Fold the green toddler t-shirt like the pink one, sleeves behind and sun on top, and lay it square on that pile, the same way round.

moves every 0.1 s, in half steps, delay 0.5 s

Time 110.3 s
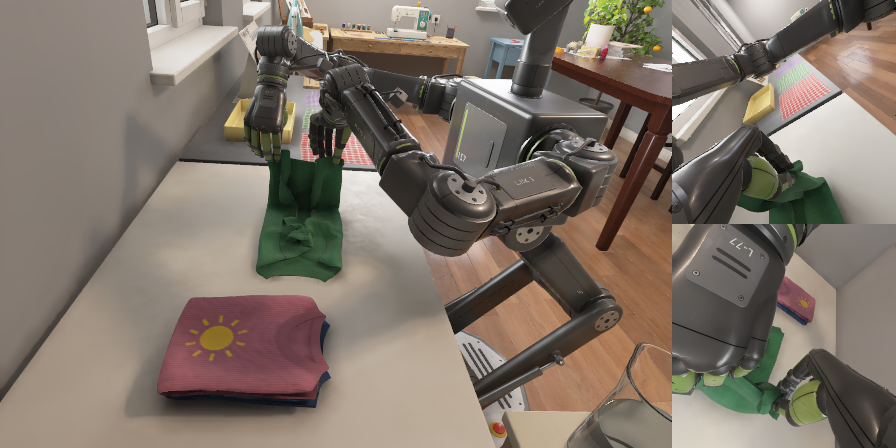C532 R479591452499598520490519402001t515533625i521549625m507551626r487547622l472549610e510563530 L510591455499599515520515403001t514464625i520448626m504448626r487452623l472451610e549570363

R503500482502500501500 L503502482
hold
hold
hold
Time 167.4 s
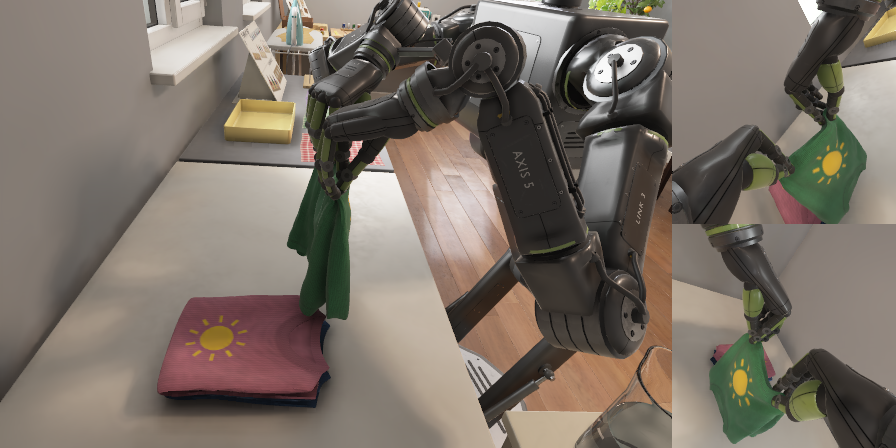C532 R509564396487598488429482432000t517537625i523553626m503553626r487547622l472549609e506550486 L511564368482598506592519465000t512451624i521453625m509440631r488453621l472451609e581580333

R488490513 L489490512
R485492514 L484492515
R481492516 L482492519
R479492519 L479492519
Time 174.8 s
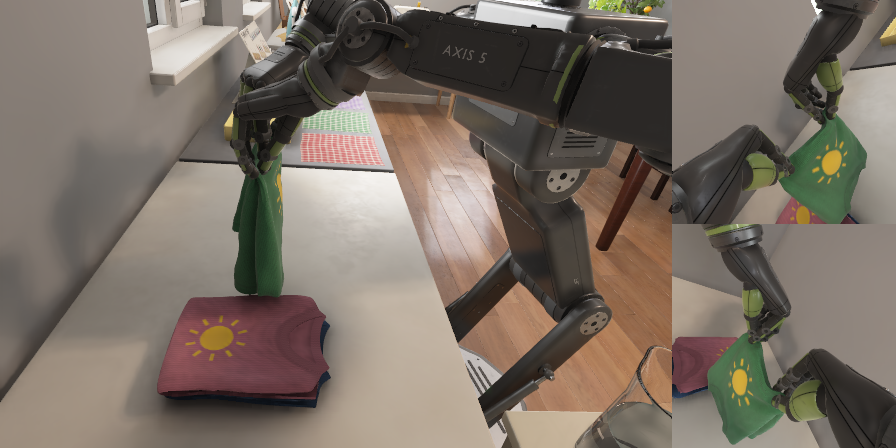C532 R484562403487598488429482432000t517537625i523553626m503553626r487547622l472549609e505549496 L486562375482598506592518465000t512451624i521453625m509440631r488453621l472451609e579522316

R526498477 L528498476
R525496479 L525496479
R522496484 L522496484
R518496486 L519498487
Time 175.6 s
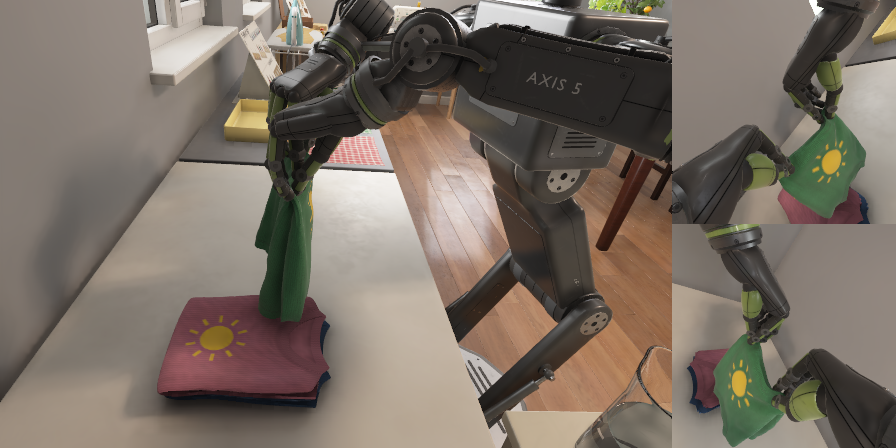C532 R496562390486598488428481433000t517537625i523553626m503553626r487547622l472549609e506549483 L499562362483598506592518464000t512451624i521453625m509440631r488453621l472451609e594525312

hold
hold
R503498502500502500500
hold
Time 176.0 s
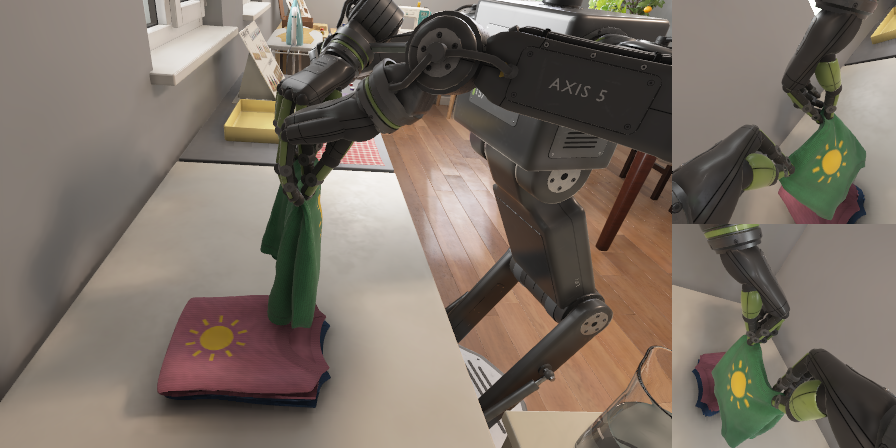C532 R498562388486598488428481433000t517537625i523553626m503553626r487547622l472549609e507549481 L500562361483598506592518464000t512451624i521453625m509440631r488453621l472451609e596525312

hold
hold
hold
hold
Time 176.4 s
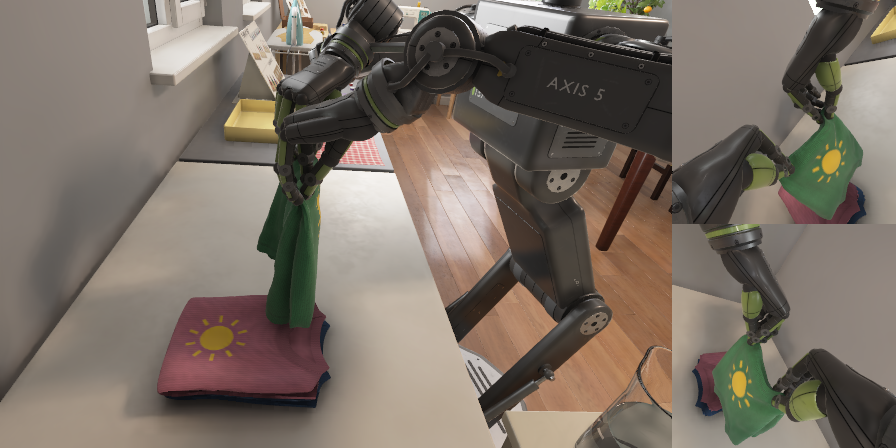C532 R498562389486598488428481433000t517537625i523553626m503553626r487547622l472549609e507549481 L500562361483598506592518464000t512451624i521453625m509440631r488453621l472451609e596525312

hold
hold
hold
hold
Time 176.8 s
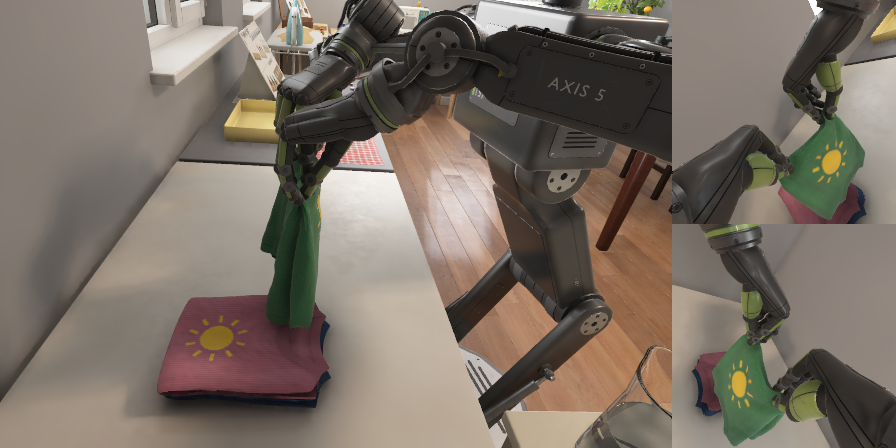C532 R498562389486598488428482433000t517537625i523553626m503553626r487547622l472549609e507549481 L500562361483598506592518464000t512451624i521453625m509440631r488453621l472451609e596525312

hold
hold
hold
B501502502
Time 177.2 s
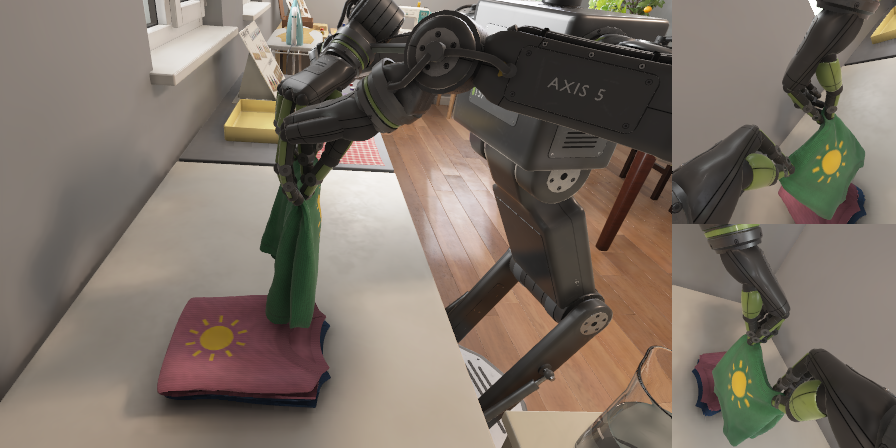C532 R498562389486598488428482433000t517537625i523553626m503553626r487547622l472549609e507549481 L500562361483598506592518464000t512451624i521453625m509440631r488453621l472451609e596525312

B503510507
B506520514
R502498494 B507525517
B505519513
hold
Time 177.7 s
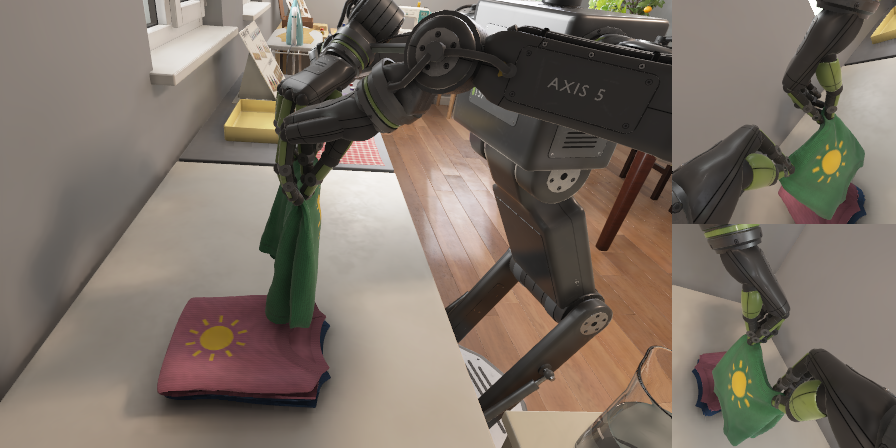C532 R498562389486598488428482433000t517537625i523553626m503553626r487547622l472549609e507549481 L500562361483598506592518464000t512451624i521453625m509440631r488453621l472451609e596525311

hold
hold
hold
hold
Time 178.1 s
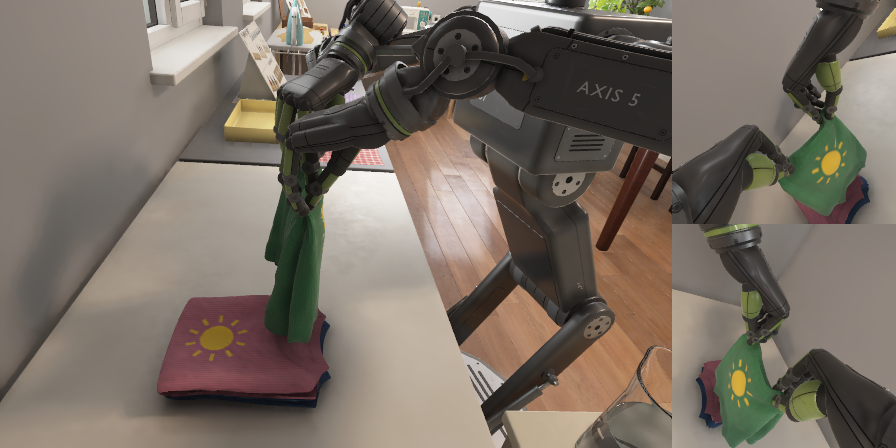C532 R500562376487598487430482431000t517537625i523553626m503553626r487547622l472549609e505549468 L503563348483598506593518468000t512451624i521453625m509440631r488453621l472451609e602525302

hold
hold
hold
hold
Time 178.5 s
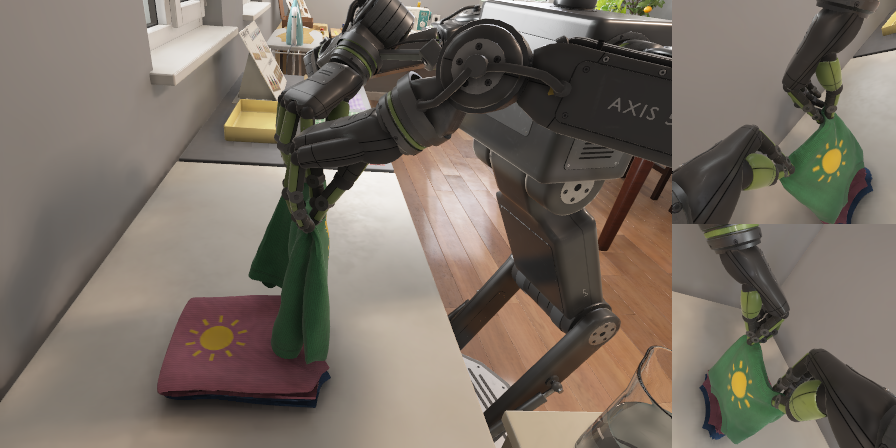C532 R500561377487598487430481431000t517537625i523553626m503553626r487547622l472549609e505549469 L504562349483598505593518468000t512451624i521453625m509440631r488453621l472451609e601525302

hold
R502498504 L502498504
hold
R508498496 L507500497
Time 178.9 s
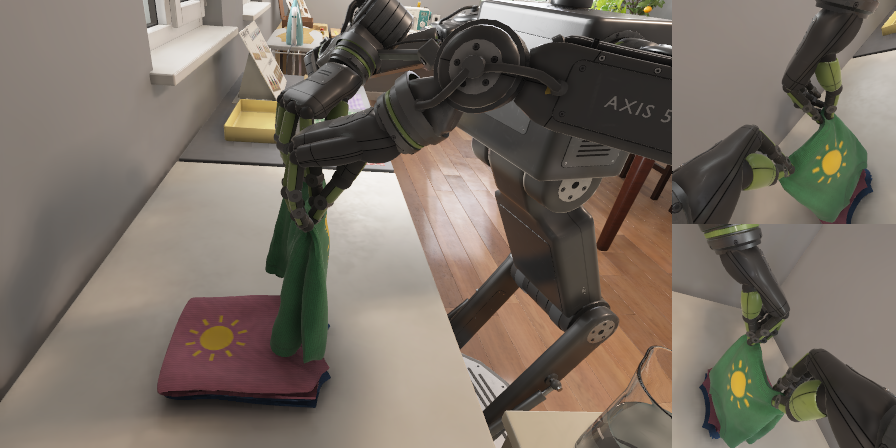C532 R500562374487598487431482430000t517537625i523553626m503553626r487547622l472549609e505549468 L504563346483598506593518468000t512451624i521453625m509440631r488453621l472451609e602525302

R512498497 L512498497
R517498497500502500500 L517498497500502500500
R520500500 L517498497
R522500496500502500500 L518498499500502500500
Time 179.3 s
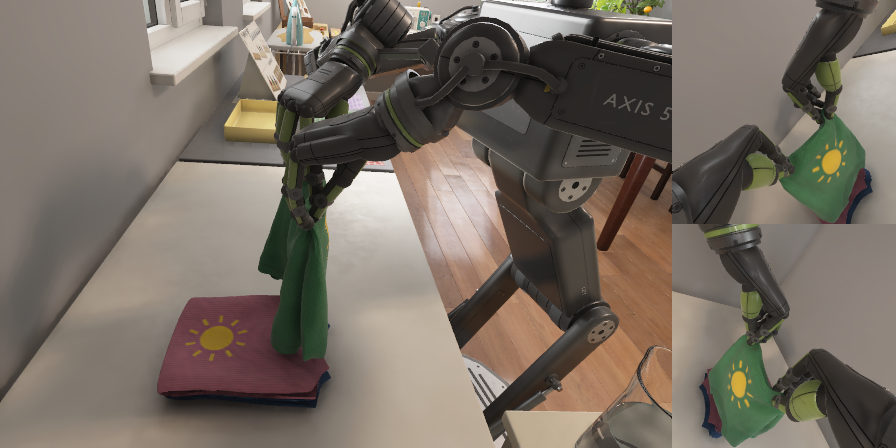C532 R500562375487598487431481430000t517537625i523553626m503553626r487547622l472549609e505549468 L504562347483598506593518468000t512451624i521453625m509440631r488453621l472451609e602525302

R524500495 L521498495500504500500
R524500495500502500500 L522500494
R526500494500504500500 L524500495500502500500
R526500494 L525498493500502500500
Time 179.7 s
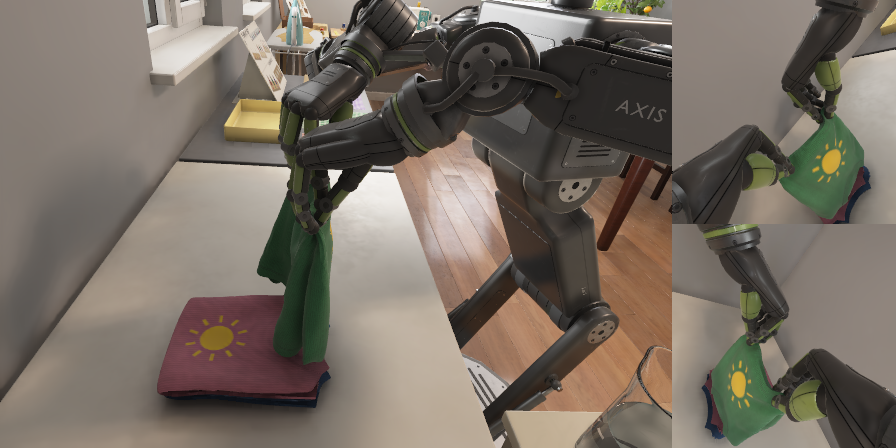C532 R502562374487598487430482431000t517537625i523553626m503553626r487547622l472549609e505549466 L506563346483598506593518467000t512451624i521453625m509440631r488453621l472451609e605526302

R526500494500502500500 L525498493500504500500
R525500496500502500500e503490485 L522500494
R524500495e500484490 L521500495500502500500
R521498495497502500500e500482490 L520498497500502500500
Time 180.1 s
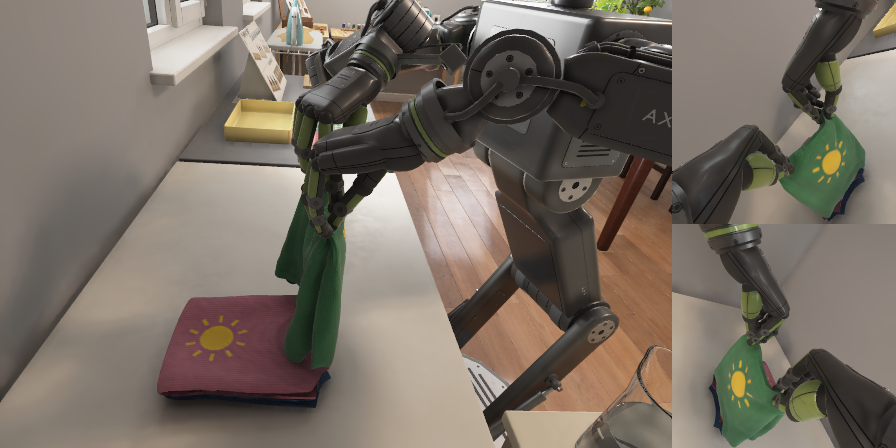C532 R507563372487598488429482432000t517537625i523553626m503553626r487547622l472549609e507549462 L510563345483598506592518466000t512451624i521453625m509440631r488453621l472451609e610527302

R518498496e500482490 L517498497500502500500
R517498497500502500500e500482490 L514498498
R513500499e500486493 L511498498500502500500
Re500492497
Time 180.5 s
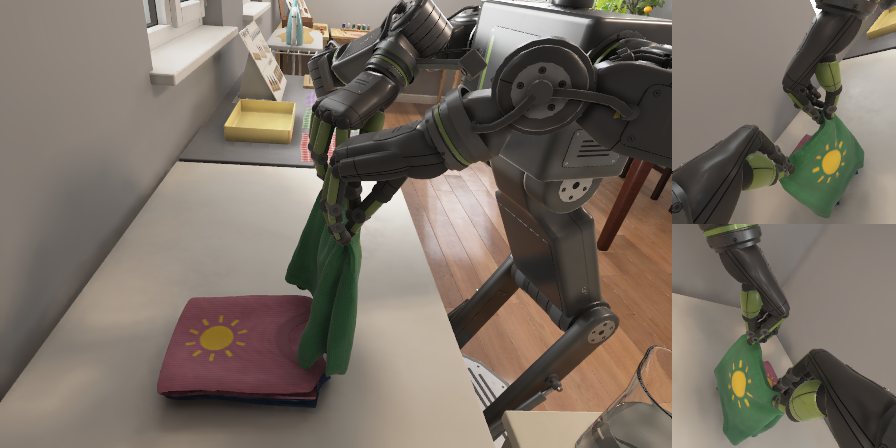C532 R512563371486598488428482433000t517537625i523553626m503553626r487547622l472549609e507547459 L515564342483598507591518464000t512451624i521453625m509440631r488453621l472451609e615528302

hold
hold
hold
hold
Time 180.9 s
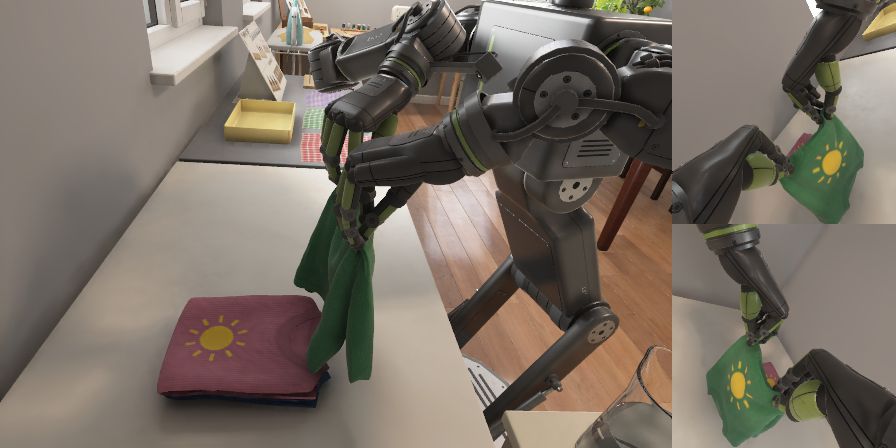C532 R516564369486598488427481435000t517537625i523552626m503553626r487547622l472549609e507544458 L518564341483598507591518463000t512451624i521453625m509440631r488453621l472451609e618528302

hold
hold
L502496504
hold
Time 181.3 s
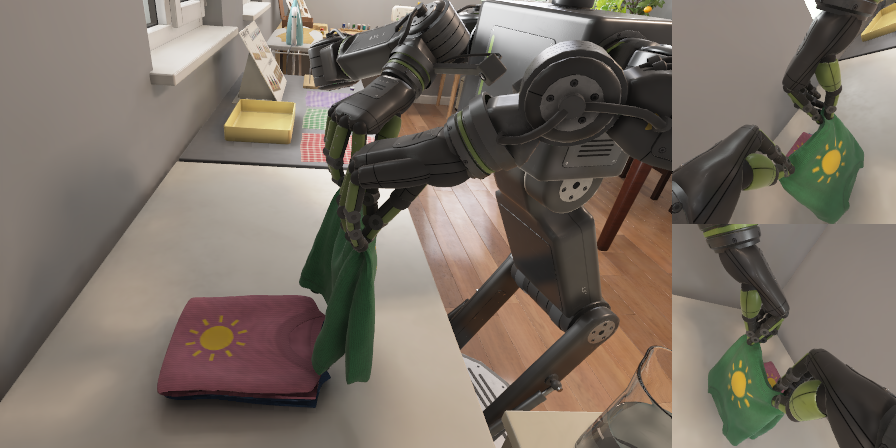C532 R516564369486598488427481435000t517537625i523553626m503553626r487547622l472549609e507544458 L518564341483598507591518462000t512451624i521453625m509440631r488453621l472451609e618528302

hold
L502498504
hold
hold
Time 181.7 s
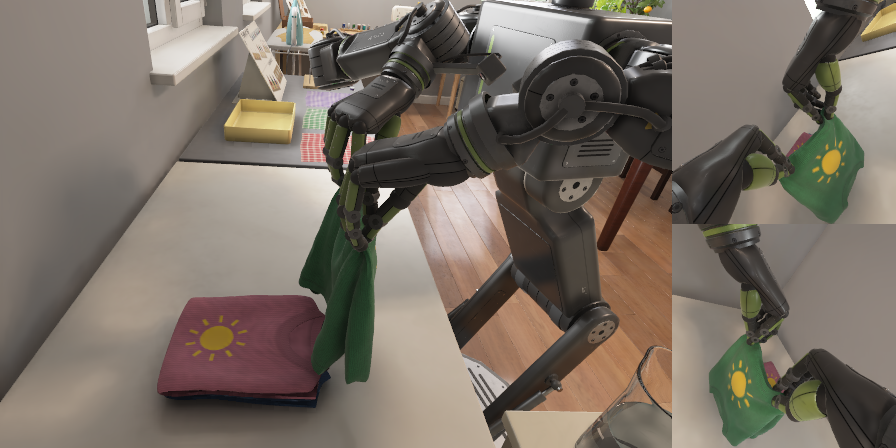C532 R516564369486598488427481435000t517537625i523553626m503553626r487547622l472549609e507544458 L518564341483598507591518462000t512451624i521453625m509440631r488453621l472451609e618528302

hold
hold
hold
hold
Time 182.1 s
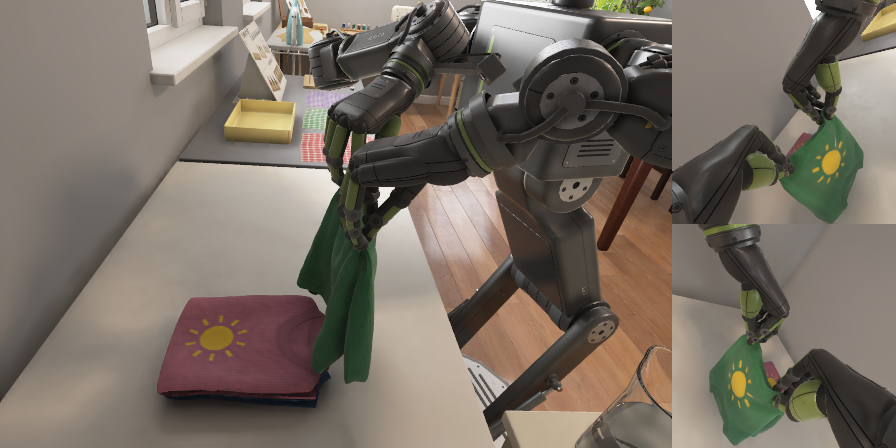C532 R516564369486598488427481435000t517537625i523552626m503553626r487547622l472549609e507544458 L519564341483598507591518462000t512451624i521453625m509440631r488453621l472451609e618528302

R509500501e500494497 L508500503
R514504501e500486493 L513506502
R514506501500502500500e500484493 L514508501
R512506501e500488497 L513508499
R509508501e501488496 L510510500499502502500
R506510502e500486497 L506512502
R503512502e498486499 L503512502
R499512502498502499500e498492503 L499512502
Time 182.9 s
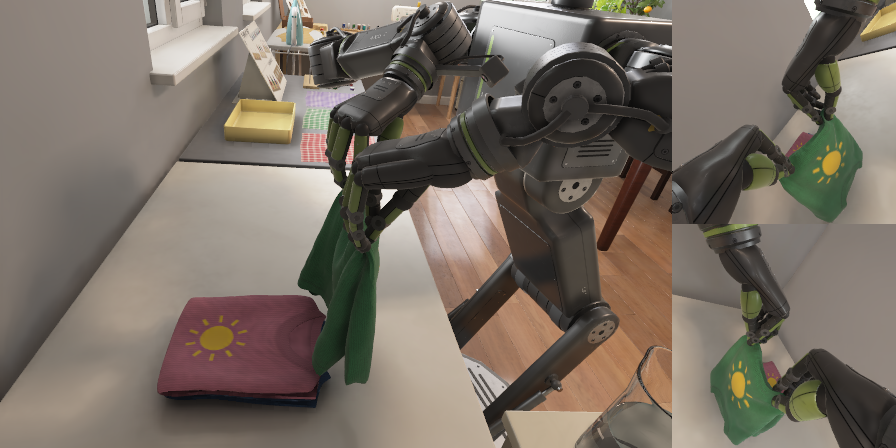C532 R518565369486598488427481435000t517537625i523552626m503553626r487547622l472549609e507541457 L520565341483598507591518462000t512451624i521453625m509440631r488453621l472451609e620529303

R490514503e497492508 L490514503498502499500
R483512503e496490509 L483514503
R476514502501502498500e497498508 L476514502
R474512501e498506506 L474510501
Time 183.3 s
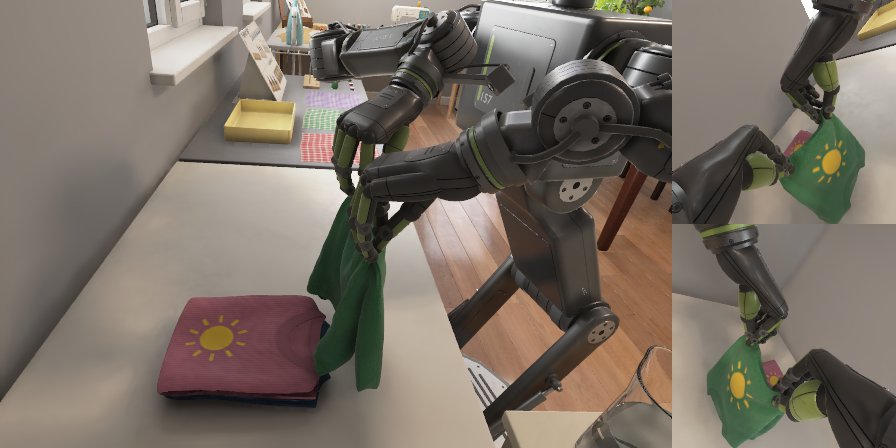C532 R519567369486598488426481435000t517537625i523552626m503553626r487547622l472549609e507539457 L521568341482598507590519461000t512451624i521453625m509440631r488453621l472451609e622530303

R473506500e498504506 L473504500500502500500
R470506500e498504506 L470506500
R466502500500502500500e498502506 L466504500498502499500
R466504500e498502506 L463504500
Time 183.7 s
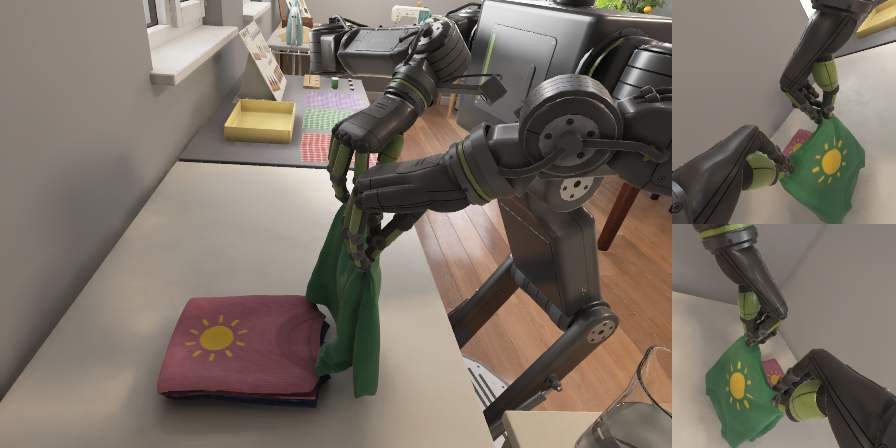C532 R516570369486598488425482436000t517537625i523552626m503553626r487547622l472549609e506538459 L519571341483598507590518461000t512451624i521453625m509440631r488453621l472451609e618529302

R467506501500502500500 L466506500
R467508501 L470506500500500500500
R470508500 L472506502
R472510502 L472508502
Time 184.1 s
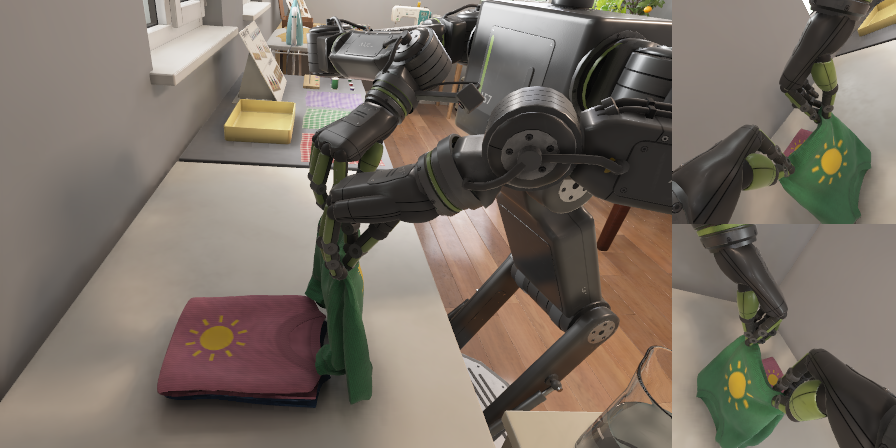C532 R510572368487599488424483437000t517537625i523552626m503553626r487547622l472549609e505538461 L512573340484598507590518460000t512451624i521453625m509440631r488453621l472451609e611529302

R474510501500500500500 L473510500
R474510501 L473510500498502499500
R476512500 L474510501
R477512501500502500500 L479510502
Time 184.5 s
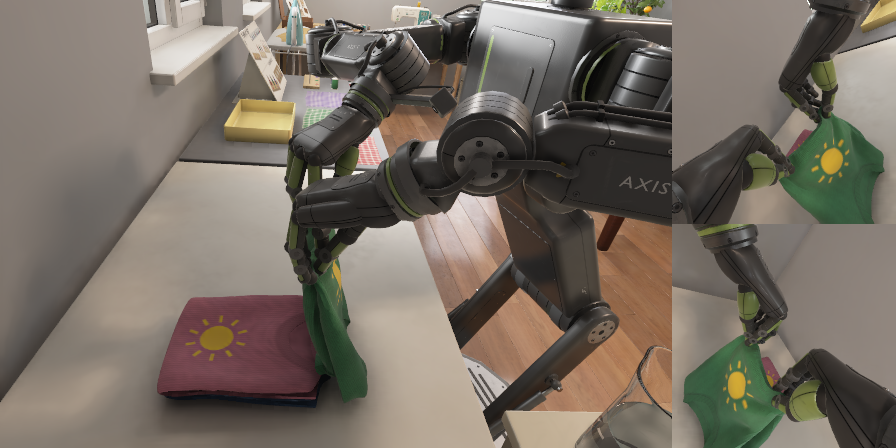C532 R502574367487599489424483438000t517537625i523552626m503553626r487547622l472549609e505539463 L505575339485599507590517459000t512451624i521453625m509440631r488453621l472451609e604529302

R479510502 L482510501
R482508501 L482510501
R483510503500500500500 L483510503
R486508502 L484508501
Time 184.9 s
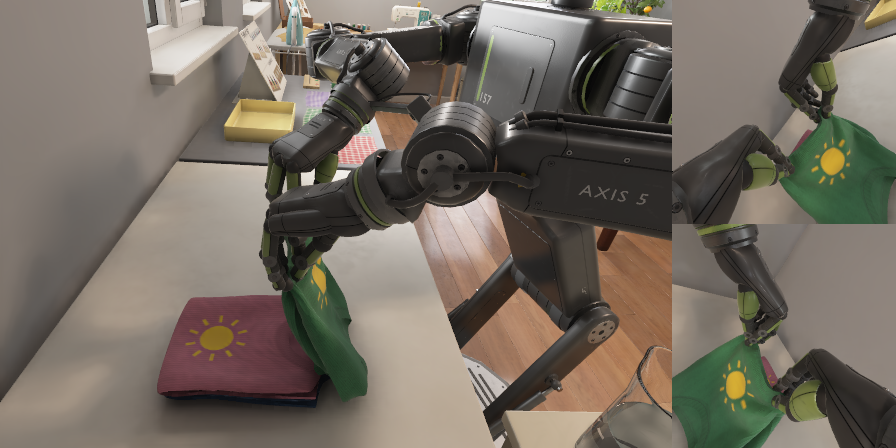C532 R496577367487599489424484438000t517537625i523552626m503553626r487547622l472549609e505541464 L498578339485599506589516458000t512451624i521453625m509440631r488453621l472451609e597530303

R490504503
L499498502
hold
hold
